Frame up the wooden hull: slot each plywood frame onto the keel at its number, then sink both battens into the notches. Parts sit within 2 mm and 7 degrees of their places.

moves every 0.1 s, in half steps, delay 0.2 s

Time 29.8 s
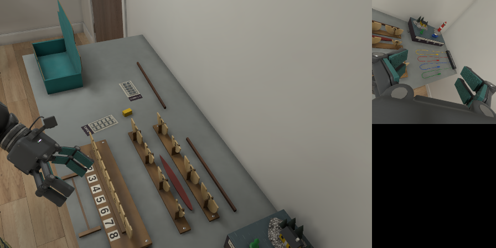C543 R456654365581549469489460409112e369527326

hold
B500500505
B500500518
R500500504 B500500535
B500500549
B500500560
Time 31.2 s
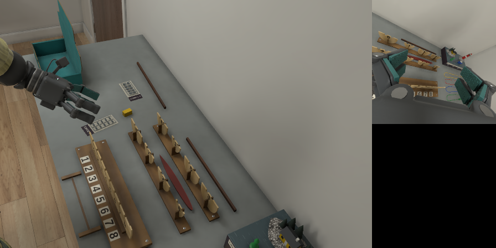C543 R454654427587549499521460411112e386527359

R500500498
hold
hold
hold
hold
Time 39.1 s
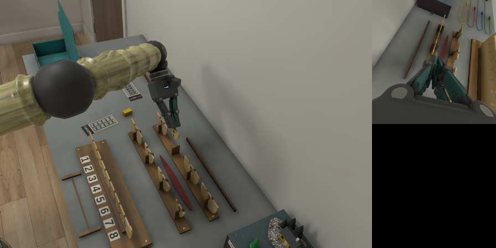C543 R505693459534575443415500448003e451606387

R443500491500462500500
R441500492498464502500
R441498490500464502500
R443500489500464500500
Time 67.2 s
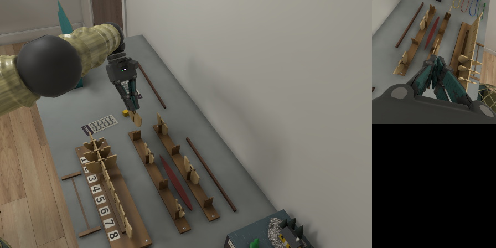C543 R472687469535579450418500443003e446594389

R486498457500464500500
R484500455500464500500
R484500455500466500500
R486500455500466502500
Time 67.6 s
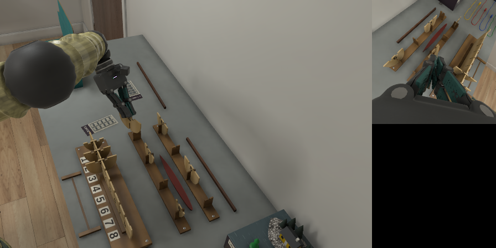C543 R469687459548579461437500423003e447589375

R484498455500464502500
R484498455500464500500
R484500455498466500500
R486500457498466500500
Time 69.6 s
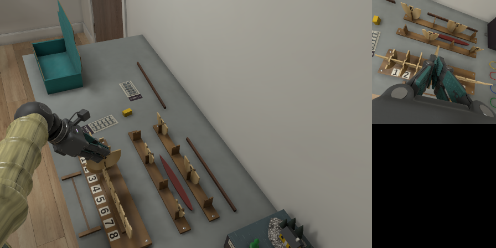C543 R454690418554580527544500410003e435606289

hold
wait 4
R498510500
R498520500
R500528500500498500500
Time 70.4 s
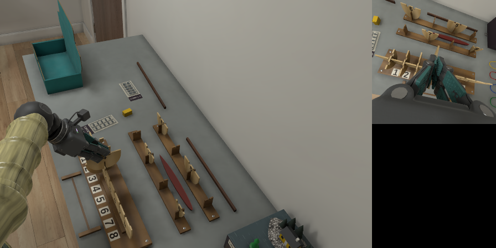C543 R454690418554580527544500410003e435606289

R500536500
R498538500
R498538502
R498538502
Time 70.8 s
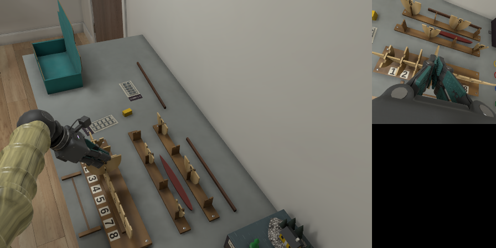C543 R454697418554580527545500411003e437608290

R500538500
R500530500
R498522500500500500516
R498510500
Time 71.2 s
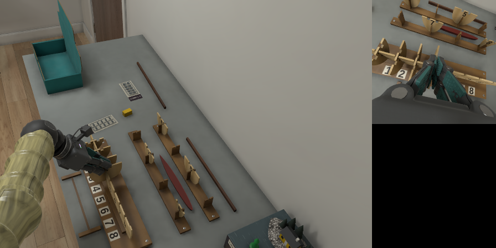C543 R454705418554580527545500411003e439610293

hold
hold
hold
hold
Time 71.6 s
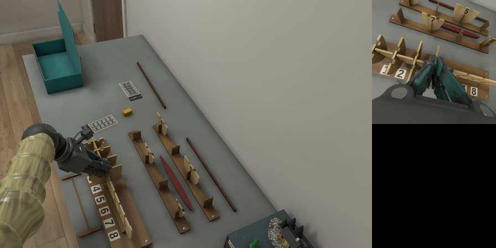C543 R454707418554580527545500411006e440611294

R498500502
hold
hold
hold
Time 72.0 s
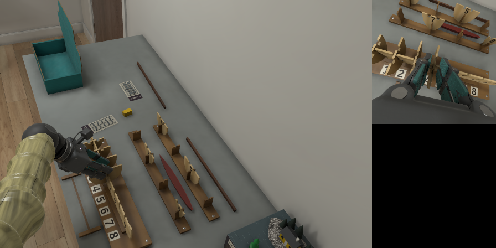C543 R454707418554580527545500411022e440611294

R500480500
R502460500500502500500
R521454506500514500500
R541460510498528498500
R554478515498534498500
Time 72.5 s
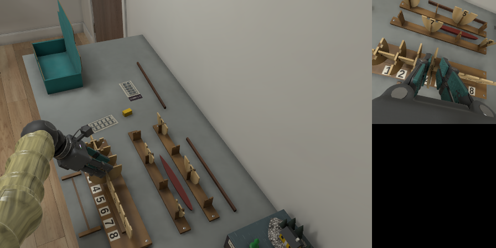C543 R454703418554580527544500410022e439610293

R556494515500536498500
R557500512500538498500
R557500512498540496500
R556498515498538496500
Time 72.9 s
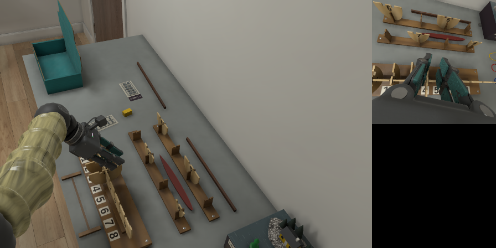C543 R465698420559579513522499402022e442603304

R554500515500538498500
R555500513500538498500
R557500512500538496500
R555500513500538496500
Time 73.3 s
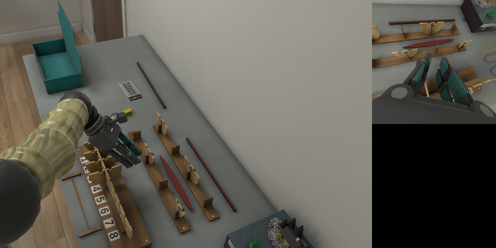C543 R478698423562578494492498400022e447599319

R555498513500538498500
R553498513500536498500e514508559
R555500513498536498500e514512559
R555502513498538498500
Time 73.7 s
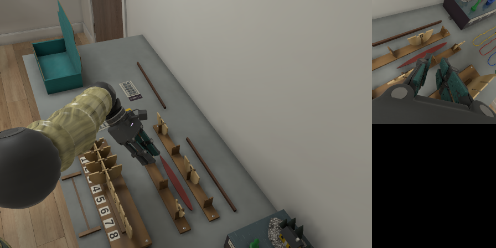C543 R491699426558577475463498407022e450598333

R556498515500538496500
R554498515500536496500
R553500513500536496500
R555500513500538496500
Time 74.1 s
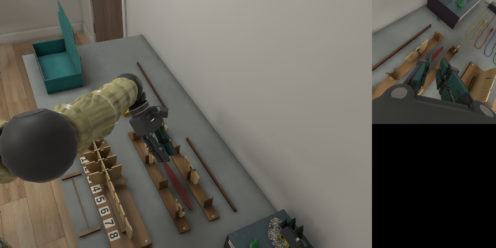C543 R503699429550576459438498421022e453601347

R553504513500538498500
R550512513500534498500
R543524510500528496500
R527542505498518498500
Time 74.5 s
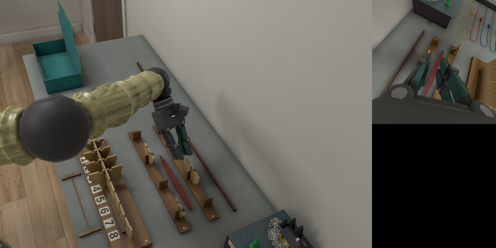C543 R515699431537575445418499443022e455605361

R512552503500508498500
R504546502
R500532500
R498516500
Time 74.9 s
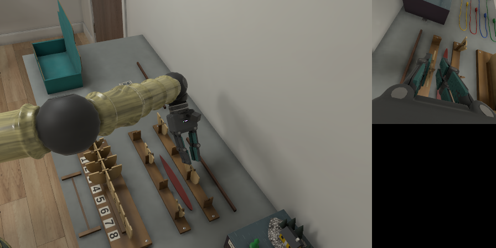C543 R522708433529574440410499456022e456614370

hold
hold
hold
hold
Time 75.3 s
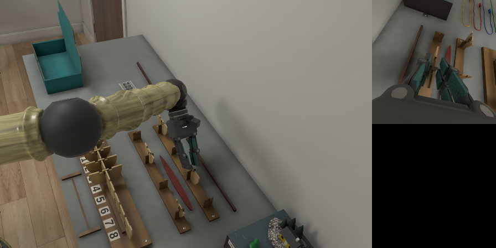C543 R522712433529574440410500456022e457616371

R498498502500500500478
hold
hold
hold
hold
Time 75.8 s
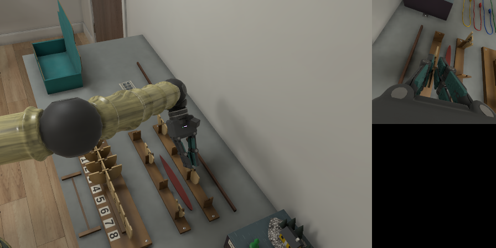C543 R522712433529575440410500456003e457616371

hold
R500480500
R500460500
R498436500
R496420498500498500500
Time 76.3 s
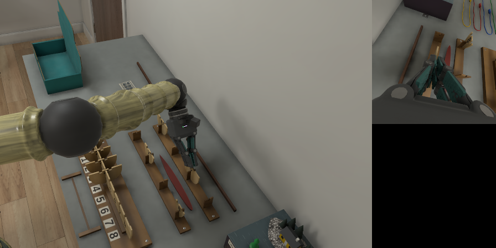C543 R522711433529574440410500456003e457615371

R487412495498492500500
R477418490498486500500
R464444485500476500500e490460441
R454472482500468500500
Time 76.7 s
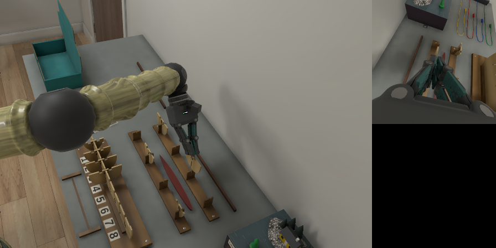C543 R521695433531574441412500453003e455606366

R452492479498466500500
R452498481498466502500
R450500483500464502500
R448498481500464502500
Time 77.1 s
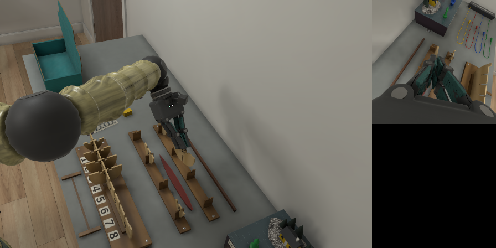C543 R512687429544574449424500435003e452598352

R450500479500466502500
R450500481500466500500
R450500481500464500500
R450500481500464502500
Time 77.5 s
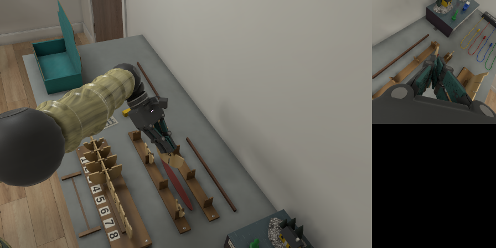C543 R501687424555575463445499416003e450595337

R450500481500466502500
R450498481498466500500
R448500481498464500500
R448500481500464500500
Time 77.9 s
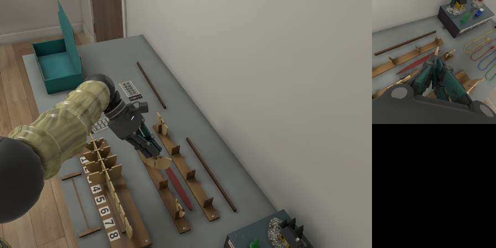C543 R490687420563575480470500405003e446595322

R450500479500466500500
R450500479500466502500
R450500481500464502500e472538418
R450498481500464500500e470544419
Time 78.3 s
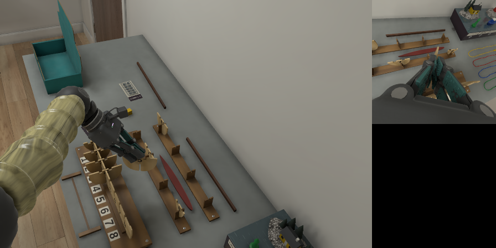C543 R479687416566575497497499400003e442598306

R448500481500464500500e468550419
R450502481500466500500e466554421
R456504484500470500500e469554431
R463508488500474502500
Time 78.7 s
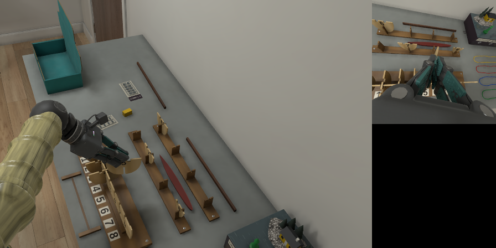C543 R467687411564575516524499403003e435608288

R475514492500482502500
R485516495500490500500
R494512499
hold
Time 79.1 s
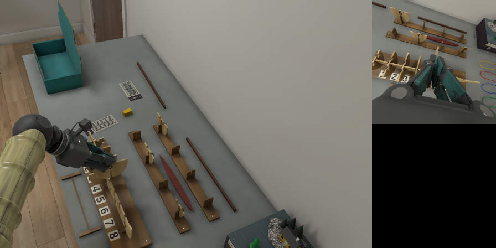C543 R459689408560575528543500410003e429618275

hold
hold
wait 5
R498508500
R498520500
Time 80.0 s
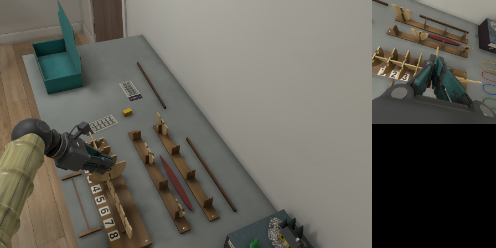C543 R459690408559575529544500410003e429619274

R498530500
R500534500
R500536500
R500536500
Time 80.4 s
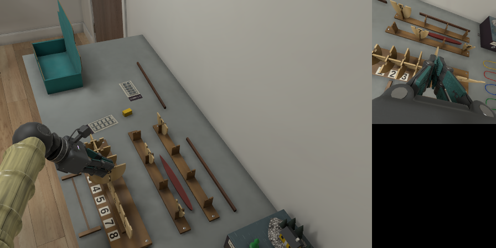C543 R458694408559575529544500410003e430620275

R498538502
R498538500
R500530500
R500520500500498500516
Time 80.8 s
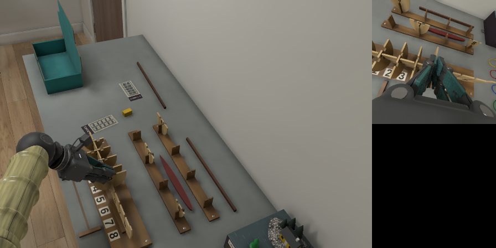C543 R459702408559575529544500410003e432621277

R498510500
hold
hold
hold
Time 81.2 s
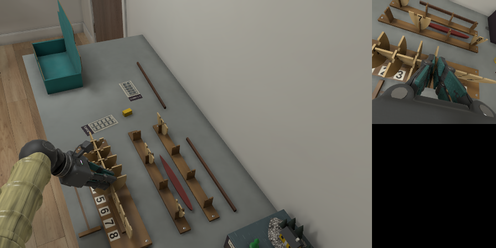C543 R458708408559575529545500411019e433622278

R500500502
R500500502
hold
hold
